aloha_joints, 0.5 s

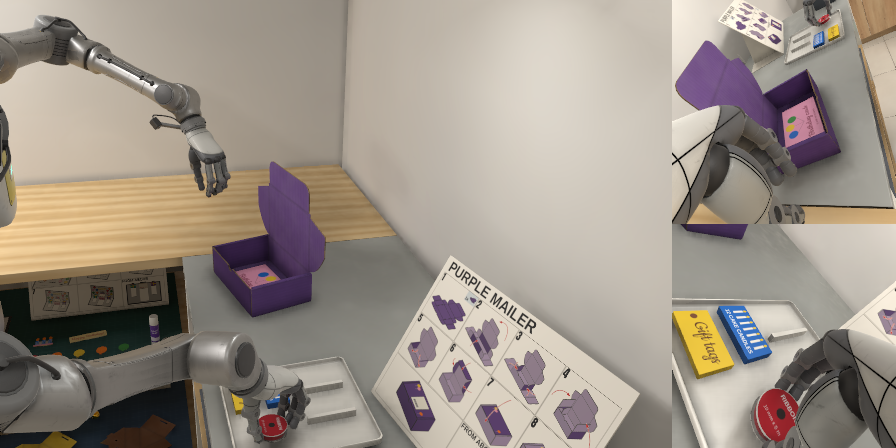R joints -9 68 -30 116 37 -33 22, 451 -428 35, 0 0 -100, 92 38 0, 48, tips 13 19 134, 25 83 135, 6 83 136, -11 77 131. L joints 57 77 -74 112 104 -39 -37, 571 296 176, 0 0 -100, -31 95 0, 28, tips 15 -28 134, 25 -73 135, 7 -73 135, -11 -73 132. Torso joints 833. Base. Camera 130 -1231 817, 43 80 -43, 89 -46 3
[0.993, 1.337, -1.285, 1.947, 1.813, -0.674, -0.645, 0.27, 0.015, -0.028, 0.134, 0.025, -0.073, 0.135, 0.007, -0.073, 0.135, -0.011, -0.073, 0.132, -0.158, 1.191, -0.515, 2.029, 0.646, -0.575, 0.388, 0.46, 0.013, 0.019, 0.134, 0.025, 0.083, 0.135, 0.006, 0.083, 0.136, -0.011, 0.077, 0.131, 0.833, 0.000, 0.000, 0.000]

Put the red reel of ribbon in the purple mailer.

[0.993, 1.336, -1.285, 1.945, 1.813, -0.674, -0.646, 0.28, 0.015, -0.028, 0.134, 0.025, -0.073, 0.135, 0.007, -0.074, 0.136, -0.011, -0.073, 0.132, -0.101, 1.280, -0.435, 2.259, 0.662, -0.792, 0.570, 0.32, 0.013, 0.029, 0.133, 0.024, 0.075, 0.134, 0.006, 0.079, 0.135, -0.011, 0.077, 0.131, 0.833, 0.000, 0.000, 0.000]
